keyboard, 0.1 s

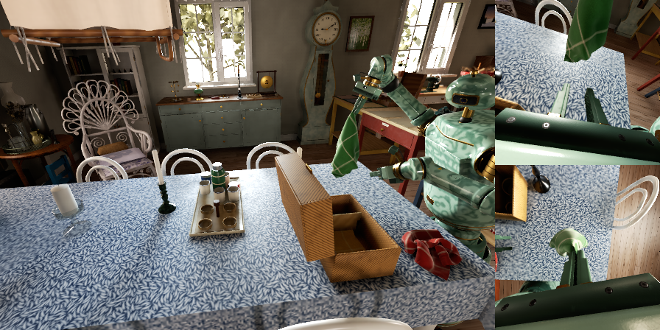R 506 274 1107, -34 94 5, -40 -19 90, 2. L 534 489 875, -20 53 82, 97 1 23, 28. Base. Camera 683, -1 44 90, 100 3 0

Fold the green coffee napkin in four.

R> a1 f1 w2 k1 e3 x2
